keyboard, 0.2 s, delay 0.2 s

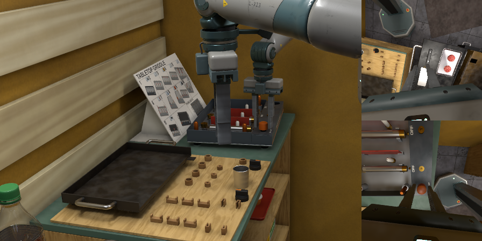R 259 583 1694, 0 100 1, 90 1 -43, 40. L 62 329 908, 0 100 0, 3 0 -100, 28. Base. Camera 1528, -2 31 95, 100 6 0

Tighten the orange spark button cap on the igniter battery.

R> q24
